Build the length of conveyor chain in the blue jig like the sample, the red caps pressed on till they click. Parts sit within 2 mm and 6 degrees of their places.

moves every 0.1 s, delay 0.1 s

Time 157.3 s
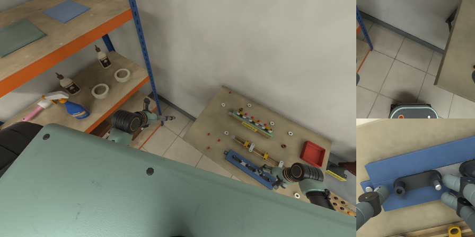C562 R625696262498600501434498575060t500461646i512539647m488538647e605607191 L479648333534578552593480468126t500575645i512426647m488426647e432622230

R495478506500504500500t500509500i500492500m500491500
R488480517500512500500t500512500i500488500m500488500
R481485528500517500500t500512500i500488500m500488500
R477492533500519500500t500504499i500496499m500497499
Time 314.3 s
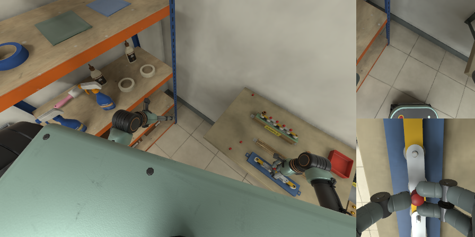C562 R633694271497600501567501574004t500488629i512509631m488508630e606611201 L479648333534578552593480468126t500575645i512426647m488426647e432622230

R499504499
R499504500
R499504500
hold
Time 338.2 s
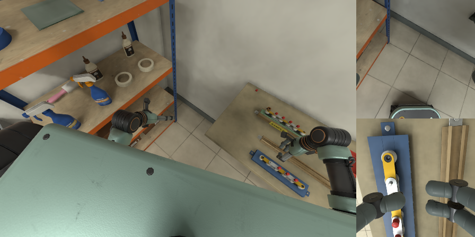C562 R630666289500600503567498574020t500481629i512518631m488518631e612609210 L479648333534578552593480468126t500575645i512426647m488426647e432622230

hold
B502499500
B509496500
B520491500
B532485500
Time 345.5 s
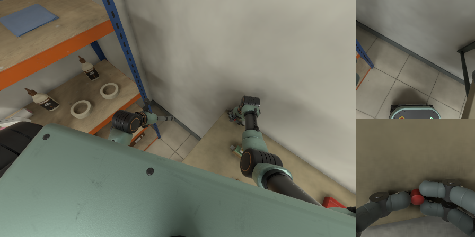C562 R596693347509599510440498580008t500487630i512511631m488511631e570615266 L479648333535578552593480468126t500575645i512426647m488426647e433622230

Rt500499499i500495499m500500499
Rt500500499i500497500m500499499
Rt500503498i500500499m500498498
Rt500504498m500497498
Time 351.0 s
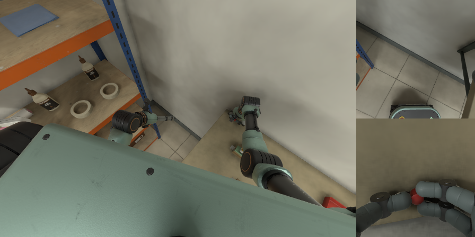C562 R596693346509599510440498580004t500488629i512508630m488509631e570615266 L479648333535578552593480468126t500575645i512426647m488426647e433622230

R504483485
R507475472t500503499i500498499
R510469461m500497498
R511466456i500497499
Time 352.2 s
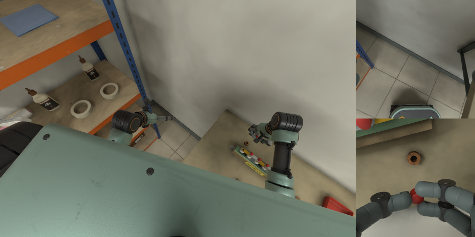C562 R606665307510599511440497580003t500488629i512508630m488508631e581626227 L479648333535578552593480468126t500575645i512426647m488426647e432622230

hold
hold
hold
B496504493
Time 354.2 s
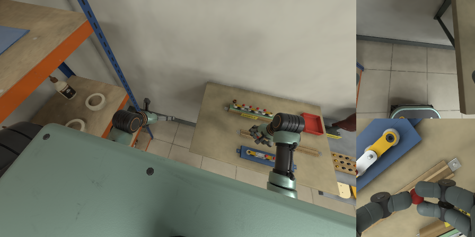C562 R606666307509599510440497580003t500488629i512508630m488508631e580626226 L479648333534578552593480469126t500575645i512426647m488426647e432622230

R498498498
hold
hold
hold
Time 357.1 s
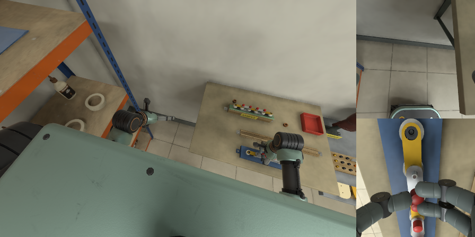C562 R614680289515599501530494595003t500488629i512508630m488509631e586624211 L479648333534578552593480468126t500575645i512426647m488426647e432622230

R487501502
R494503500501500499500
R499504499
R500505499
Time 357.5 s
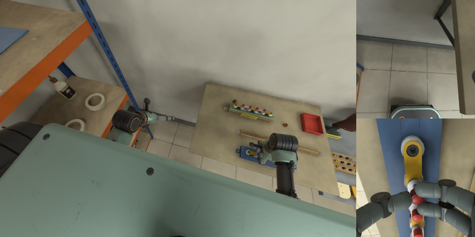C562 R611681290517599504530491595003t500488629i512508630m488509631e582625211 L480648333535578552593480468126t500575645i512426647m488426647e433622230

R500504500
R500504499
R500503499i500499501m500497499
R500501499t500502499
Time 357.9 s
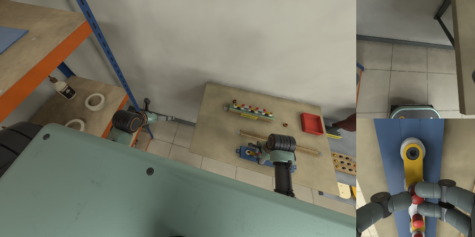C562 R611683290517599504530491595003t500488629i512508630m488509631e581625211 L479648333535578552593480468126t500575645i512426647m488426647e433622230

hold
hold
Rt500501499i500500499m500499499
Rt500501500i500500499m500501500
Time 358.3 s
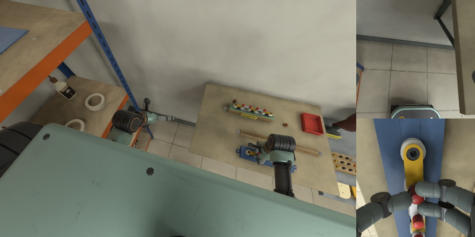C562 R611683290517599504530491595003t500488629i512508631m488509631e581625211 L479648333535578552593480468126t500575645i512426647m488426647e433622230

Rt500499500i500502500m500502500
Rt500497500i500503500m500503500
Rt500495500i500504500m500504500
Rt500493500i500510500m500508500
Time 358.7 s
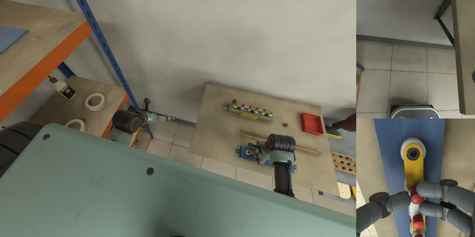C562 R611683290517599504530491595009t500485629i512510630m488512631e581625211 L479648333534578552593480468126t500575645i512426647m488426647e433622230

Rt500496500
Ri500506501
hold
hold
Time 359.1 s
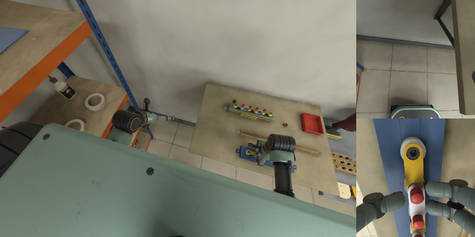C562 R611683290517599504530491595020t500481629i512518631m488518631e581625211 L479648333534578552593480468126t500575645i512426647m488426647e433622230

R499495499
R499487499
R506482499500500501500t500492500i500507499m500507499
R518481501500500503500t500485502i500516503m500516503
R530486501499500505500t500483508i500523514m500523514
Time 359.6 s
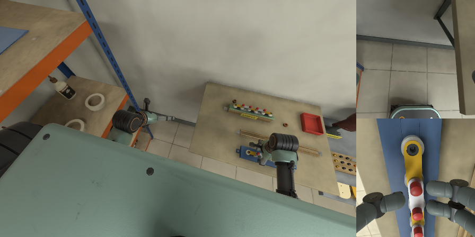C562 R613678290516599504529492595027t500477630i512522631m488521631e588623210 L480648333535578552593480468126t500575645i512426647m488426647e433622230

R538491501498500506500t500480515i500520515m500521515
R542494501498500506500
R543494502499500506500i500505504
R540495502499500505500
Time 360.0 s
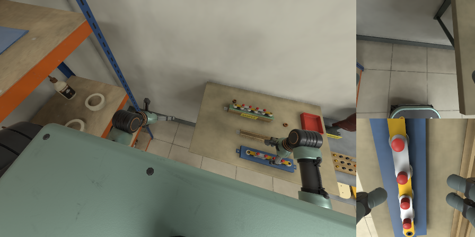C562 R628675290508600501530496595072t500456644i512544646m488545646e604615213 L479648333534578552593480468126t500575645i512426647m488426647e432622230

R537497501499500504500
R529499501499500504500
R521500500
R512499500500500501500t500499500
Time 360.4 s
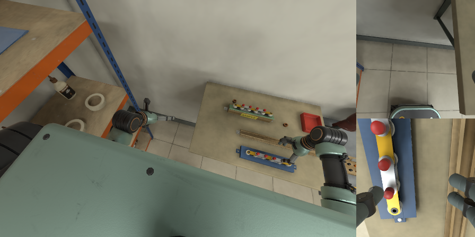C562 R642674291501600500530500595074t500454645i512546647m488545646e611610218 L479648333534578552593480468126t500575645i512426647m488426647e432622230

R505499499
hold
hold
hold
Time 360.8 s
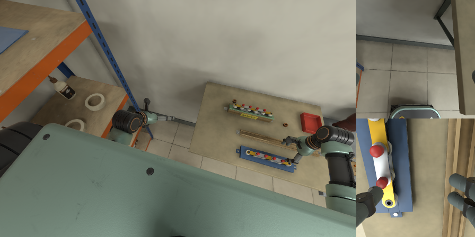C562 R645674291500600500530500595074t500454645i512546647m488545646e612610218 L479648333534578552593480468126t500575645i512426647m488426647e432622230

hold
hold
R498499500
hold
hold
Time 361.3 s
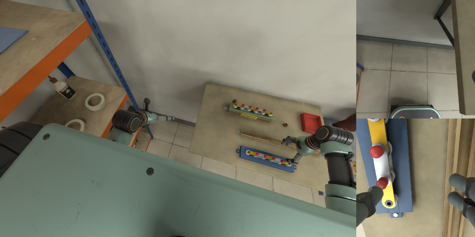C562 R644674291501600500530500595075t500454645i512546647m488545646e612610218 L479648333534578552593480468126t500575645i512426647m488426647e432622230

hold
R498501498
R498503498
R498506499500500501500
R499507499
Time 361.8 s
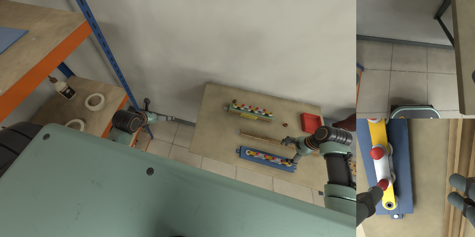C562 R644675291501600500530500595075t500454645i512546647m488545646e611610218 L479648333534578552593480468126t500575645i512426647m488426647e432622230

R499509499
R499511499
R499514499t500500501
R499517499
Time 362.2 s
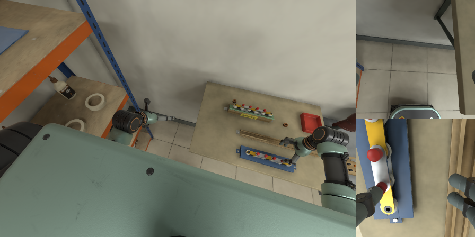C562 R645678291500600499530501595075t500453644i512546647m488545646e611611221 L480648333535578552593480468126t500575645i512426647m488426647e433622230

R499517499t500501502
Rt500502502
hold
Rt500502503
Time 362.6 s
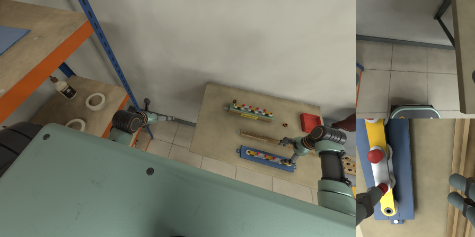C562 R646679291500600497530503595075t500453644i512546647m488545646e611612223 L480648333535578552593480468126t500575645i512426647m488426647e434622231

R500514499
R500508499
R500501499t500503503
R500495499
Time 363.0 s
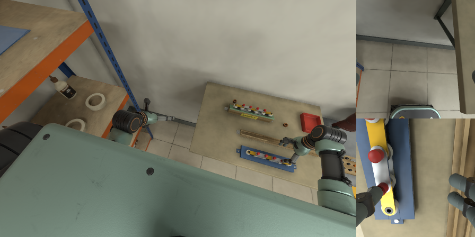C562 R645678291499600497530504595075t500454646i512546647m488545646e611612222 L480648333535578552593480468126t500575645i512426647m488426647e434622231

R498491500t500502501
R489490503
R478492506t500500499
R473497507t500499498
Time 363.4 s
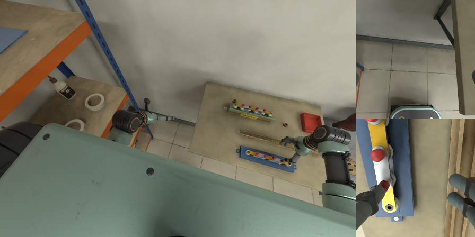C562 R641675292500600499530501595073t500456647i512546647m488545646e609612219 L479648333534578552593480468126t500575645i512426647m488426647e432622230

R476501506
R485505504t500499499
R495507501
R500510499
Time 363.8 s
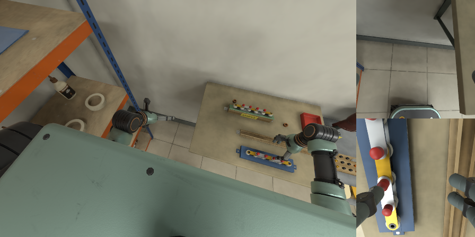C562 R634676294500600500530500595074t500454646i512546647m488545646e606615220 L479648333534578552593480468126t500575645i512426647m488426647e433622230

R500511499
R499514499
R500517499
R501517499
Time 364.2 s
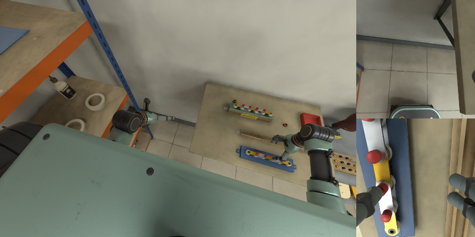C562 R635678295500600498530502595075t500453644i512546647m488545646e605616223 L480648333535578552593480468126t500575645i512426647m488426647e434622231

Rt500501502
hold
Rt500502503
R500514498
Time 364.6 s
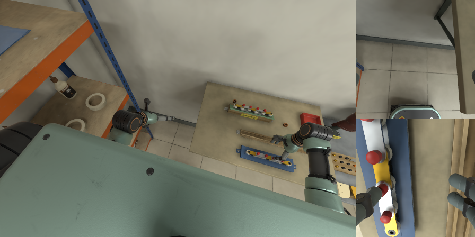C562 R635679295499600497530503595076t500452644i512546647m488545646e605616224 L480648333535578552593480468126t500575645i512426647m488426647e434622231

R500507498t500503503
R501501498
R501495499t500502502
R499491500
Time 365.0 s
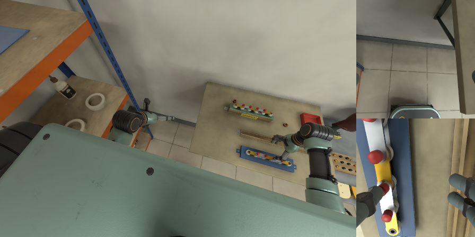C562 R635678294499600497530503595074t500454646i512546647m488545646e605615223 L480648333535578552593480468126t500575645i512426647m488426647e433622230

R489490503
R478492506t500500499
R474497507t500499499
R477501506
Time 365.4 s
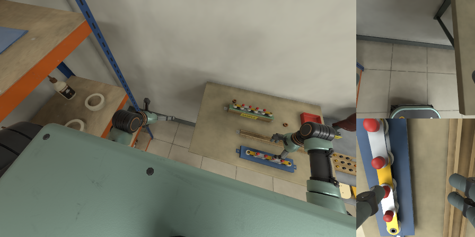C562 R629675296500600500530500595073t500455647i512546647m488545646e602617221 L479648333534578552593480468126t500575645i512426647m488426647e432622230

R486505504t500499499
R494507501
R500510499
R500511499
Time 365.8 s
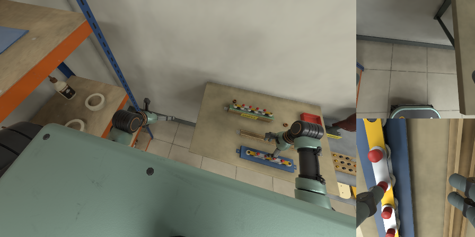C562 R624677297500600500530500595074t500454646i512546647m488545646e598619222 L479648333534578552593480468126t500575645i512426647m488426647e433622230

R499514499
R499518499
R500517499
Rt500501502
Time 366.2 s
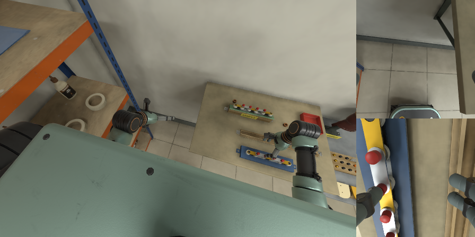C562 R625678298500600498530502595075t500453644i512546647m488545646e599620225 L480648333535578552593480468126t500575645i512426647m488426647e434622231

hold
Rt500501503
R500514498
R500508498t500502503
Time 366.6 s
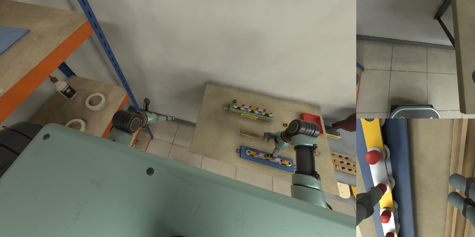C562 R625678298499600497530503595076t500453644i512546647m488545646e599620226 L480648333535578552593480468126t500575645i512426647m488426647e434622231

R500501498t500502503
R501495498
R499491499
R489491502
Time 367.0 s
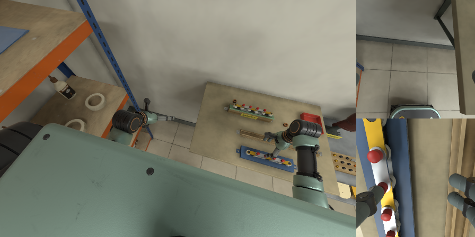C562 R624677298499600498530503595074t500454647i512546647m488545646e598619224 L479648333535578552593480468126t500575645i512426647m488426647e433622230

R478492505t500500499
R473497506
R477501505t500499498
R486505503
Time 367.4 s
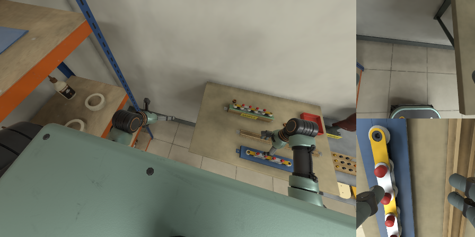C562 R616675300500600500530500595074t500455646i512546647m488545646e592622224 L479648333534578552593480468126t500575645i512426647m488426647e433622230

R495507501
R500510499
R500512499
R500514498
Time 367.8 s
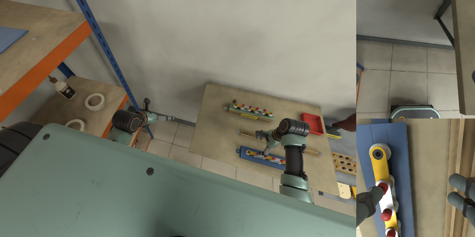C562 R614678301500600500530501595075t500453645i512546647m488545646e590623225 L479648333535578552593480468126t500575645i512426647m488426647e433622230

R500516499
R500516499t500502502
hold
hold
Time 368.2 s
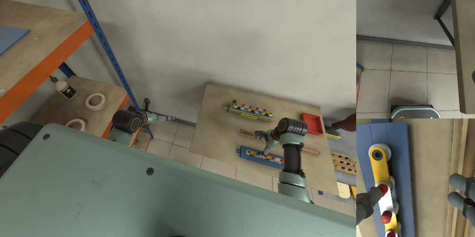C562 R615679301500600498530502595076t500452644i512546647m488545646e591623228 L480648333535578552593480468126t500575645i512426647m488426647e434622231

R501507499t500503503
R500500498
R500494499
R498490499
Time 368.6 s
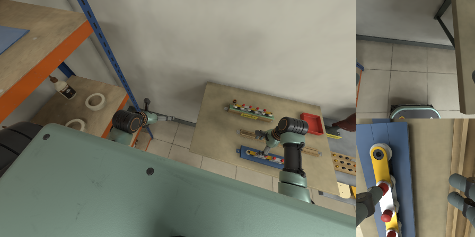C562 R615678301499600497530503595075t500453646i512546647m488545646e591623227 L480648333535578552593480468126t500575645i512426647m488426647e433622230

R487487502t500502501
R475487504t500500499
R470491505t500499499
R474496504
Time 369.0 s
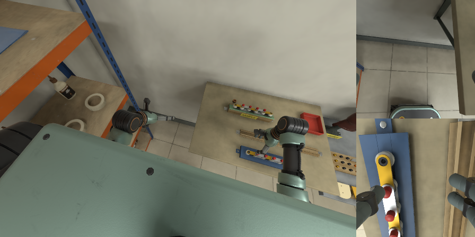C562 R608673302500600500530500595073t500455647i512546647m488545646e584625227 L479648333534578552593480468126t500575645i512426647m488426647e432622230

R485499503
hold
hold
hold
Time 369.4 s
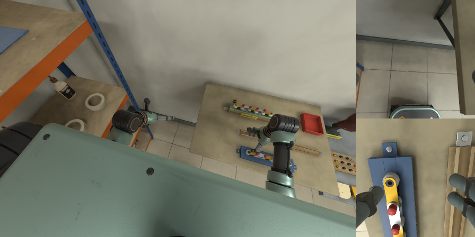C562 R603673303500600500530500595074t500454646i512546647m488545646e581626227 L479648333535578552593480468126t500575645i512426647m488426647e433622230

R499499499
hold
R499494497t500494500i500506500m500506501
R500485492
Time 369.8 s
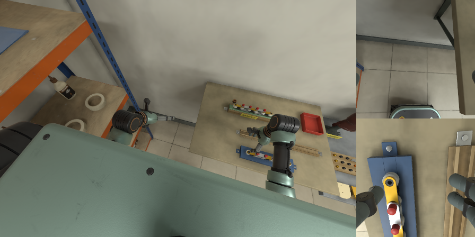C562 R603673303500600500530500595074t500454646i512546647m488545646e581626227 L479648333534578552593480468126t500575645i512426647m488426647e433622230

R501474484m500505500
R501466475i500502500
R502463467
R503465462
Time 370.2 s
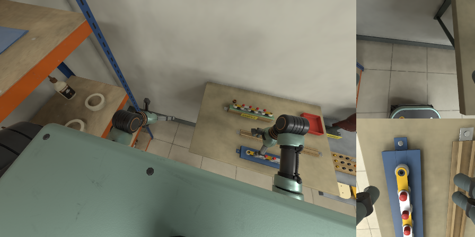C562 R603662296500600500530500595085t500449646i512551647m488551647e589623218 L479648333535578552593480468126t500575645i512426647m488426647e433622230

R502472464
R501479471
R500487482
R500494492
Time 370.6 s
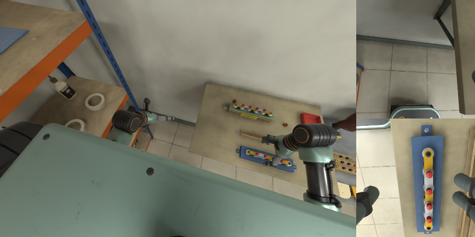C562 R604651283500600500530500595085t500449646i512551647m488551647e604614206 L479648333534578552593480468126t500575645i512426647m488426647e432622231

hold
R499500500
hold
hold
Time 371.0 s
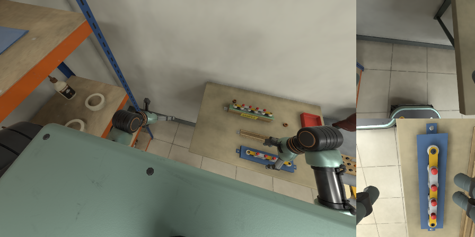C562 R604650282500600500530500595085t500449646i512551647m488551647e605613205 L479648333534578552593480468126t500575645i512426647m488426647e433622230

hold
hold
hold
hold
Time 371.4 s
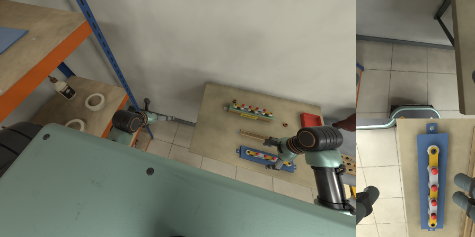C562 R604650282500600500530500595085t500449646i512551647m488551647e605613205 L479648333534578552593480468126t500575645i512426647m488426647e432622230

hold
hold
hold
hold
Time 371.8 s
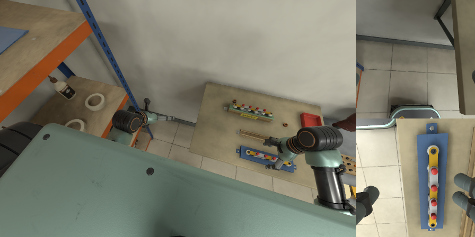C562 R604650282500600500530500595085t500449646i512551647m488551647e605613205 L479648333534578552593480468126t500575645i512426647m488426647e433622230

done
